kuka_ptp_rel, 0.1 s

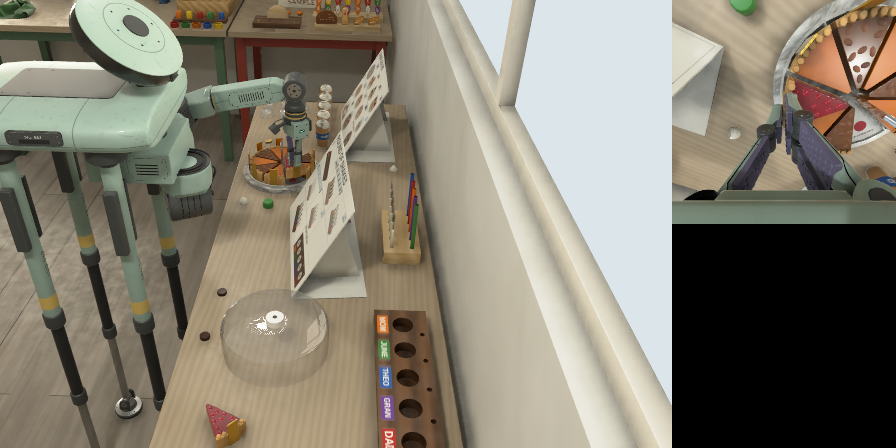R joints -113 101 75 109 75 100 151, 472 380 105, 0 0 -100, -50 86 -1, 2. Torso joints 601. Base. Camera 624 -1328 1045, -1 82 -57, 100 3 2

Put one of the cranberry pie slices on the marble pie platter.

PTP_REL {A1 0.09, A2 -0.03, A3 0.07, A4 -0.03, A5 0.05, A6 -0.03, A7 -0.04}
GRIP(0.0)
